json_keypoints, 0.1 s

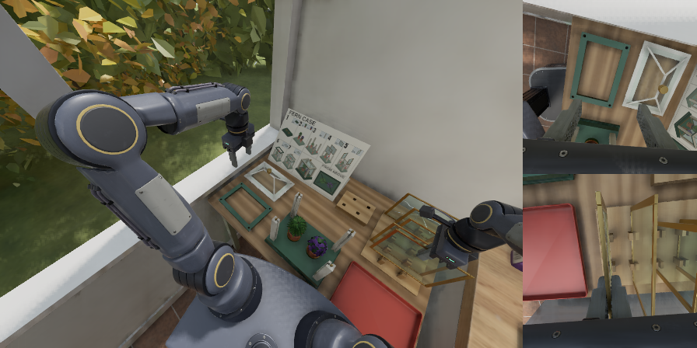R 396 -316 188, -2 1 -100, 97 -25 -2, 4. L 402 318 285, 0 0 -100, 99 -12 0, 68. Base. Camera 39 37 740, 56 31 -77, 48 -88 0
{"right": {"points": [398.7, -316.9, 307.7, 384.8, -313.2, 188.0, 407.7, -319.1, 187.5]}, "left": {"points": [401.9, 317.8, 405.2, 446.2, 312.4, 285.3, 358.4, 322.9, 285.0]}, "base": [0.0, 0.0, 0.000]}

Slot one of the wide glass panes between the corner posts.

{"right": {"points": [390.3, -313.1, 312.0, 378.0, -309.8, 192.2, 397.7, -314.9, 191.8]}, "left": {"points": [402.0, 317.7, 405.1, 446.4, 312.4, 285.3, 358.5, 322.8, 284.9]}, "base": [0.0, 0.1, 0.001]}
